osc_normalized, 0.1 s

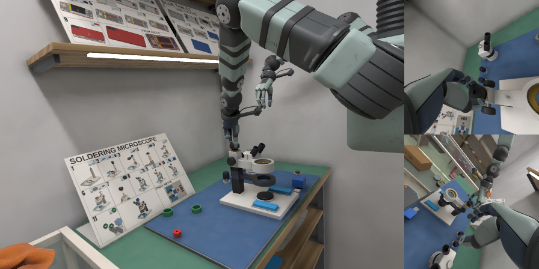R 472 -237 344, -1 0 -100, 9 100 0, 42, tips 13 12 104, 20 67 105, 6 67 105, -8 34 55. L 506 -21 220, -1 0 -100, -68 73 1, 30, tips 14 -18 104, 19 -61 105, 4 -61 105, -8 -34 50. Base. Camera 41 677 420, 65 -74 -18, -76 -65 -11

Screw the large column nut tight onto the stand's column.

[0.000, 0.000, 0.000, 0.000, 0.000, 0.000, -0.04, 0.000, 0.000, 0.000, 0.000, 0.000, 0.000, 0.000, 0.000, 0.000, 0.000, 0.000, 0.000, 0.001, -0.002, -0.002, -0.005, -0.001, -0.319, 0.61, 0.000, 0.000, 0.000, 0.000, 0.000, 0.000, 0.000, 0.000, 0.000, 0.000, 0.000, 0.000, 0.000, 0.000, 0.000]
